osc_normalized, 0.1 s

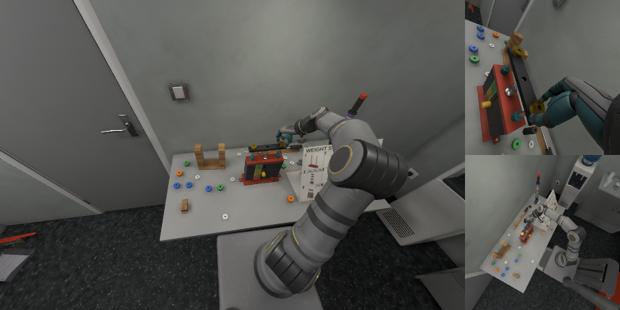R 509 -143 281, 0 0 -100, 82 57 0, 15, tips 13 20 105, 13 57 106, 5 37 62. Base. Camera 17 149 791, 66 -8 -75, -12 -99 0

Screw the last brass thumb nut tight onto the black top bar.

[0.000, 0.000, 0.000, 0.000, 0.000, -0.093, 1.00, 0.006, 0.084, -0.024, 0.012, -0.082, -0.030, 0.000, -0.001, -0.013, 0.000, 0.000, 0.000]
